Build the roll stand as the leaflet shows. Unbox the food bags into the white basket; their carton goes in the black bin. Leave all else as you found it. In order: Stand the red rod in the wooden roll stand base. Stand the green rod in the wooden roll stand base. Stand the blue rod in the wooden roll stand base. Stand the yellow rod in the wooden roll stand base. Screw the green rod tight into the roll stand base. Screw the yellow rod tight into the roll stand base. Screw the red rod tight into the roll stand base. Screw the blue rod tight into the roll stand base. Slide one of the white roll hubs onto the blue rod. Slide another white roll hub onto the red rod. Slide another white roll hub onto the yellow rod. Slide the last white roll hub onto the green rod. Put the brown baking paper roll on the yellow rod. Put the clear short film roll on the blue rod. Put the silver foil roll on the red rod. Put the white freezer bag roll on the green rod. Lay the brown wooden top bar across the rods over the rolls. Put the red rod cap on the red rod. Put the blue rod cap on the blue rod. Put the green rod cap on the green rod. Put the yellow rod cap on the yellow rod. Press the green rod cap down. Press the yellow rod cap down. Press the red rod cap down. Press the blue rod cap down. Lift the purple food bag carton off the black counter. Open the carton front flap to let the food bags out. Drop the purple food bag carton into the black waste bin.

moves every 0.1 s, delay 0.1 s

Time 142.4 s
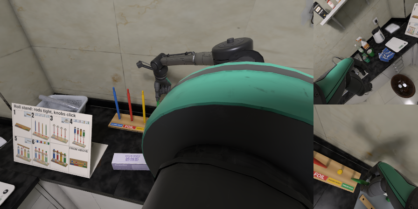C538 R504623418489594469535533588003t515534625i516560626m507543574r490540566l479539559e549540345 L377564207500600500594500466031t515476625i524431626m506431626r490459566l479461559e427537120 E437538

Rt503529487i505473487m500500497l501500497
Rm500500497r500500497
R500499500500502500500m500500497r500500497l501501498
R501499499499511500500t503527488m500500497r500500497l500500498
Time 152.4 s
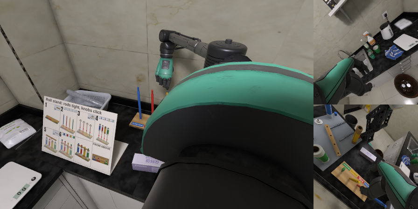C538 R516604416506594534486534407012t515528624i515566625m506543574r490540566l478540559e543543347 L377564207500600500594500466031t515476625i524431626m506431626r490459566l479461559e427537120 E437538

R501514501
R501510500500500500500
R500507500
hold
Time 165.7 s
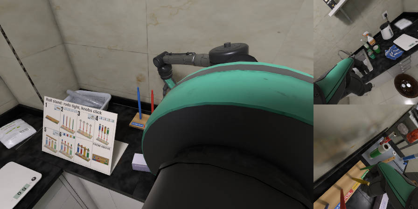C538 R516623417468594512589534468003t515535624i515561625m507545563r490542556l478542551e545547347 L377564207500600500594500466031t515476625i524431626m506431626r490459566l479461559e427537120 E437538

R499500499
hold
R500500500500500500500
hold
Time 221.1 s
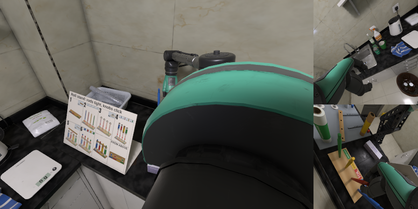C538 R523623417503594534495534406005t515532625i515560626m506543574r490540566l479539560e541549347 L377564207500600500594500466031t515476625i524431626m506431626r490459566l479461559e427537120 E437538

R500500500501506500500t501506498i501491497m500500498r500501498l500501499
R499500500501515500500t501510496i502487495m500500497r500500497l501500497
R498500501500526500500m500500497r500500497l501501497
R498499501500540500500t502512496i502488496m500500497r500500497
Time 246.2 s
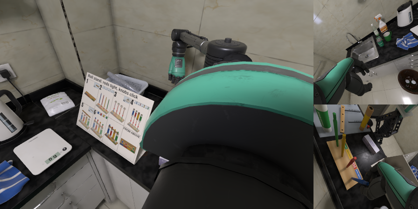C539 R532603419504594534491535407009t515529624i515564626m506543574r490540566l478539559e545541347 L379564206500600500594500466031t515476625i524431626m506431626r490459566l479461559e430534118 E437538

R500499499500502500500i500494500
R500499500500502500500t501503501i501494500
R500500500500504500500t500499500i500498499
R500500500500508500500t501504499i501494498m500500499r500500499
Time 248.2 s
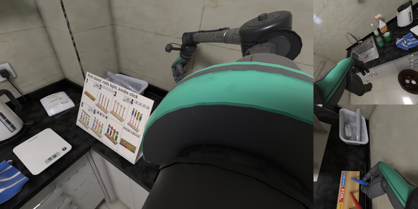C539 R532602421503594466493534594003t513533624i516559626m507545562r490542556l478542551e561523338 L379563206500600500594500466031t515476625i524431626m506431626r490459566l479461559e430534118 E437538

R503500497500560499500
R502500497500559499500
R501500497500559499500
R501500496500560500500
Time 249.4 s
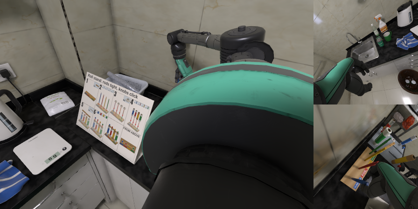C539 R533602419477594524568534435003t515534623i516559626m507545562r490543556l478542551e551537345 L379563206500600500594500466031t515476625i524431626m506431626r490459566l479461559e430534119 E437538

hold
R499500500500500500500
hold
hold
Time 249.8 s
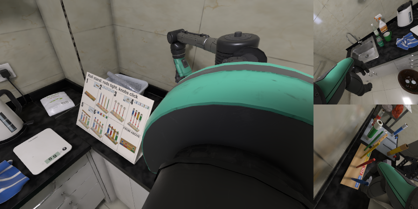C539 R533602419477594525566534433003t516534623i516559626m507545562r490543556l478542551e551537345 L379563206500600500594500466031t515476625i524431626m506431626r490459566l479461559e430534119 E437538

R500501501500498500500t501506498i501491497
R500501501500495500500t500502499i500497499
R500500501500488500500t500499500i500501500
R500501502499479500500i500501500
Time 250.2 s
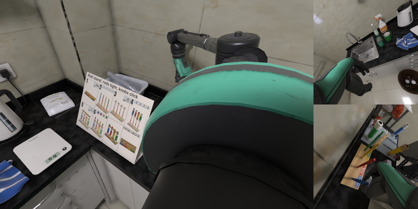C539 R533602419476594523571534438005t515533623i515561626m507545562r490543556l478542551e551536345 L379563206500600500594500466031t515476625i524431626m506431626r490459566l479461559e430534119 E437538

R501501503499463500500t501498500i500501500
R501500503500449500500t500497500i500502500
R501499504500441500500t500497500i500502499
R500500503499439500500t500499500i500502499
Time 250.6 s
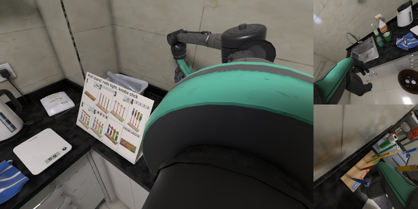C539 R533602420467594507593533483008t516531623i515563626m507545562r490543556l478542551e555528342 L379563206500600500594500466031t515476625i524431626m506431626r490459566l479461559e430534118 E437538

R499500503499438500500m500500501
R498500503500439500500t500500501i500502500m500500502r500499502l500499501
R498499503500439500500t500499501m500499507r500498506l501498505
R497499502500439500500m500499505r500498504l501499504
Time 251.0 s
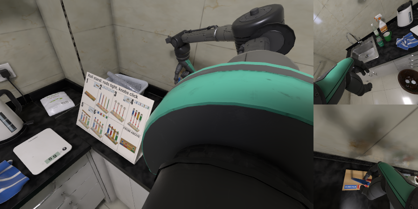C539 R533602420474594479573533560010t516530624i515566625m507545564r490543557l478541552e558522339 L379563206500600500594500466031t515476625i524431626m506431626r490459566l479461559e430534118 E437538

R497500502500439500500t500499500m499499507r500498506l501499506
R497500501500439500500i500499500m499500505r500499505
R496500500500438500500m500500505l501499503
R496500499500438500500m500500502r500500502l500500502
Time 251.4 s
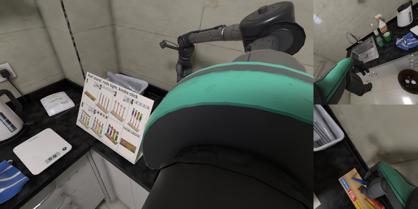C539 R532602421504594466491534594011t515529624i515566625m506543573r490540565l479539559e561523338 L379563206500600500594500466031t515476625i524431626m506431626r490459566l479461559e430534118 E437538

R497500499500438500500m500500501l500500501
R497500498500438500500t500499500m500500501r500500501
R497500497500438500500
R498500497500438500500
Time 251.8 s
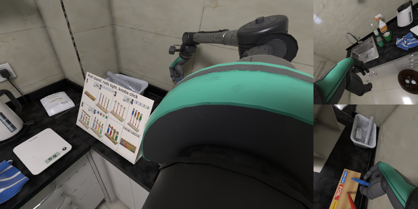C539 R532602420529594481423535553011t515528624i515565625m506543574r490540566l478539560e559530340 L379563206500600500594500466031t515476625i524431626m506431626r490459566l479461559e430534118 E437538

R499500497500438500500
R500500497500438500500
R500500496500439500500
R501500496500439499500
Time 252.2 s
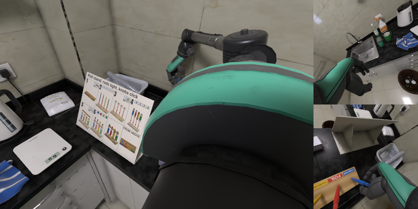C539 R532603420534594506407535485011t515528624i515565625m506543574r490540566l478539560e551538345 L379563206500600500594500466031t515476625i524431626m506431626r490459566l479461559e430534118 E437538

R502500497500438499500
R503500497500438499500
R504500498500439499500
R504499499500443499500
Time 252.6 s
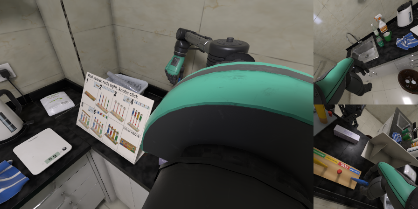C539 R532603420518594530452535420011t515528624i515565625m506543574r490540566l478539560e545541347 L379563206500600500594500466031t515476625i524431626m506431626r490459566l479461559e430534118 E437538

R502499499499463499500
R501500499499485499500
hold
R500500500500500500500
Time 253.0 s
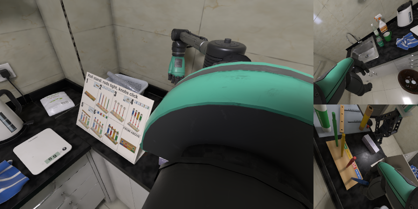C539 R532603419505594534491534407011t515528624i515565625m506543574r490540566l478539560e544542347 L379563206500600500594500466031t515476625i524431626m506431626r490459566l479461559e430534118 E437538

Rt500502500i500498500
R501501500t500505500i500495500
R501502500500501500500
R501502500500502500500t499504500i500495500
R500501500500502500500t500504500i500499500
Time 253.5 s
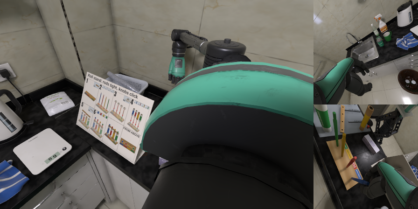C539 R532603419505594534490534407005t515532624i515561626m506543574r490540566l478539560e544542347 L379563206500600500594500466031t515476625i524431626m506431626r490459566l479461559e430534118 E437538

R500501500500504500500t500501499i500498499
R500501500500508500500t501505498i501494498m500500499r500500499l500500499
R499500500500518500500t501509497i502490497m500500497r500500497l501500497
R498500501501530500500t502511497i502489497
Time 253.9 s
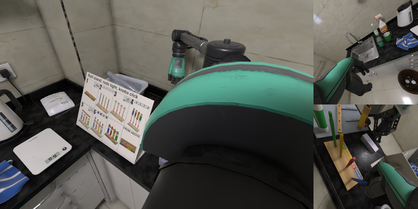C539 R532604419508594533482534408004t515533624i516560625m506543574r490540565l478539559e544542347 L379563206500600500594500466031t515476625i524431626m506431626r490459566l479461559e430534118 E437538

R498500502501543500500t502509498i501492498m500500497r500500497l501501497
R498500502501553500500t502506499i500496499m500500497r500500497
R498500503500558501500t502507498i500495498m500500497l500500498
R499500503500560501500t502508498i501494498m500500497r500500497l500500498
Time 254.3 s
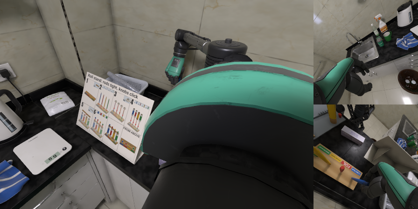C539 R532604420527593523431536437004t514532624i516559625m506544570r490540561l479540555e548541346 L379563206500600500594500466031t515476625i524431626m506431626r490459566l479461559e430534118 E437538

R500500504500560501500t503510497i501493497m500500497l500500498
R500500503501560500500t503511497i501492497m500500497r500501497l500501498
R501500503501560500500i501491497m500500497l500501498e523481489
R501500503501560500500m500500497r500501498l500501498
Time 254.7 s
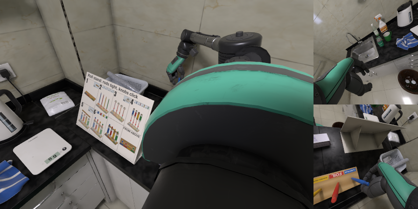C539 R532603420535593493409536521003t514533624i516559625m507544566r490541558l478541552e555534342 L379563206500600500594500466031t515476625i524431626m506431626r490459566l479461559e430534118 E437538

R502500502500560501500r500501499
R503500502500560500500m500501498r500501499l500501499
R503500501501559500500
R503500500501559499500
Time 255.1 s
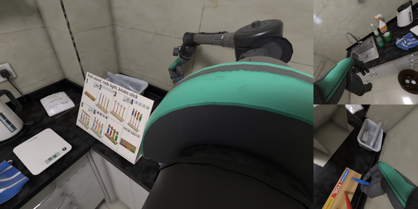C539 R532603421517594470455535582003t514533624i516559625m507545563r490542556l478542551e560527339 L379563206500600500594500466031t515476625i524431626m506431626r490459566l479461559e430534118 E437538

R503500500500560499500t504510497r500501499
R503500500500560500500
R503500499500560500500
R502500498500560499500
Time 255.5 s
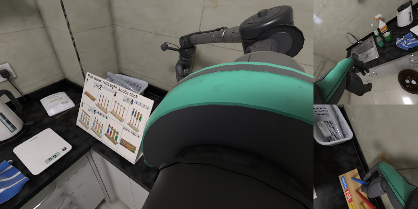C539 R533603421489594468532534589004t515534624i516559625m507545563r490543556l478542551e560522338 L379563206500600500594500466031t515476625i524431626m506431626r490459566l479461559e430534118 E437538

R502500498500560499500
R501500497500559499500
R501500497500559500500
R500500497500560500500
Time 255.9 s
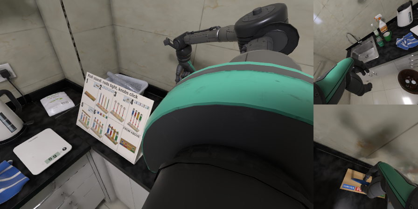C539 R533603420469594488587534536004t515534624i516559625m507545563r490543556l478542551e557525341 L379563206500600500594500466031t515476625i524431626m506431626r490459566l479461559e430534119 E437538

R499500497500560500500
R499500497500560500500
R498500498500559500500
R498500498500555500500
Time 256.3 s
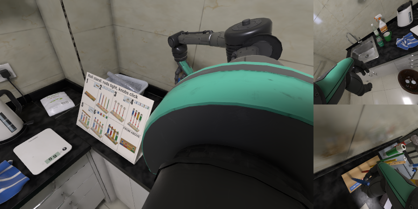C539 R533604420470594516584534458003t514534624i516560625m507545563r490543556l478542551e553533344 L379564206500600500594500466031t515476625i524431626m506431626r490459566l479461559e430534119 E437538

R498500499499536500500
R499500500499515500500
hold
hold
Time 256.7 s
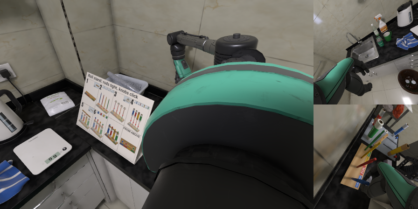C539 R533604420477594524567533433003t515534624i516560625m507545563r490543556l478542551e550538345 L379564206500600500594500466031t515476625i524431626m506431626r490459566l479461559e430534118 E437538

R500500501500498500500t503507498i501492498
R501500501500495500500t501502499i500497499
R501500501500489500500t500499500i500501500
R501500502500480500500t500499500i500501500
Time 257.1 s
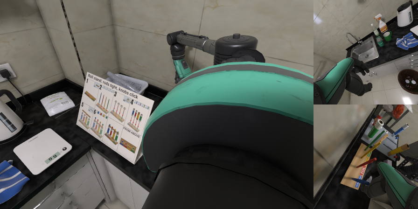C539 R533604420476594523569533436005t515533624i516560625m507545563r490543556l478542551e551537345 L379564206500600500594500466031t515476625i524431626m506431626r490459566l479461559e430534119 E437538

R501500503500464500500t500499500i500502500
R501500503500449500500t500498500i500502500
R501500503499441500500
R501499503499440500500
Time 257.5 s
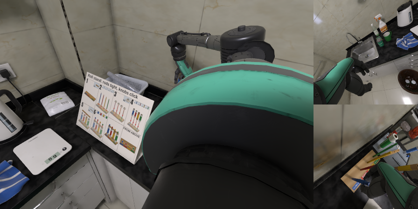C539 R533604420467594503594533493008t515531624i515564625m507545563r490543556l478542551e554529343 L379563206500600500594500466031t515476625i524431626m506431626r490459566l479461559e430534118 E437538

R500499503499440500500t500499500m500500502r500499502l500499501
R499500503500440500500t501498500i500501500m500497504r500498506l501498505
R498500503500440500500m500500505r500499505l500499503
R497500502500440500500m500500504r500499503l501499505
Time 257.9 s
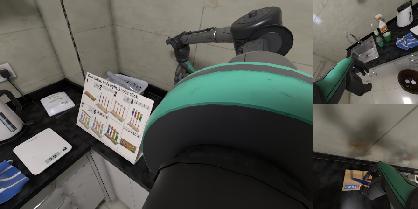C539 R533604421474594479574533558009t515530624i515564625m507543566r490541560l478540554e558523339 L379564206500600500594500466031t515476625i524431626m506431626r490459566l479461559e430534118 E437538

R497499502500440500500m499502505r500500502l501499504
R496500501500440500500m499500506r500500502
R497499500500440500500r500500502l500500502
R497500499500440500500m500499503r500500502
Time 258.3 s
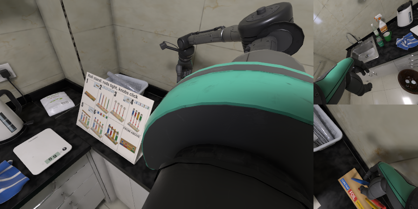C539 R532604421499594466505534594010t515529624i516565625m506544572r490541563l479539558e561524338 L379564206500600500594500466031t515476625i524431626m506431626r490459566l479461559e430534118 E437538

R497500499500439500500r500500502l500500501
R497500498500439500500r500500502
R497500497500439500500
R498500497500439500500
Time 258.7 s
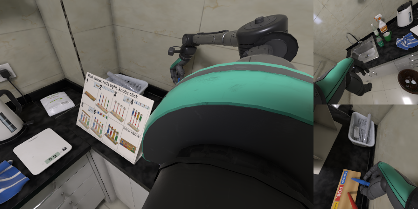C539 R532604421525594477433535566010t515529624i516565625m506543574r490541565l479539559e559530340 L379563206500600500594500466031t515476625i524431626m506431626r490459566l479461559e430534118 E437538

R498500497500439500500
R499499497500440500500
R500500496500440500500
R502500496500440499500
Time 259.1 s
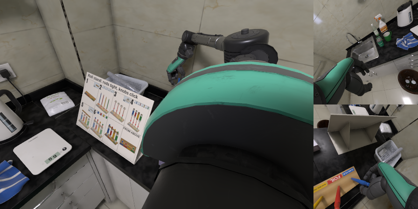C539 R532604420535594503407535493010t515529624i516565625m506543574r490541566l479539559e552537344 L379563206500600500594500466031t515476625i524431626m506431626r490459566l479461559e430534118 E437538

R502500497500439499500
R503500497500439499500
R503500497500440499500
R504499498500443499500
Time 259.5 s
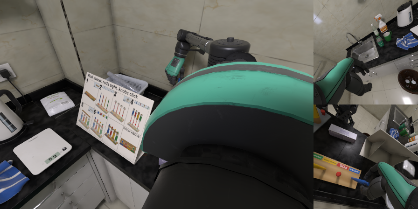C539 R532604419518594530453535419010t515529624i516565625m506543574r490541566l479539559e546541347 L379564206500600500594500466031t515476625i524431626m506431626r490459566l479461559e430534118 E437538

R503499499499458499500
R502500500499476499500
R500500500500490500500
hold
